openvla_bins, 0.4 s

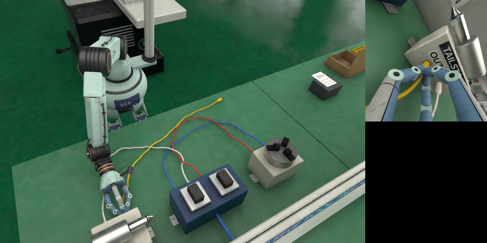R -215 321 915, 47 81 -36, -67 7 -74, 2, tips 0 -11 146, 4 2 144, -10 6 147. Base. Camera 951, 3 -67 -74

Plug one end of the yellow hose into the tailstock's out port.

131 132 124 128 128 128 0 128 128 128 128 128 128 128 128 128 128 128 128
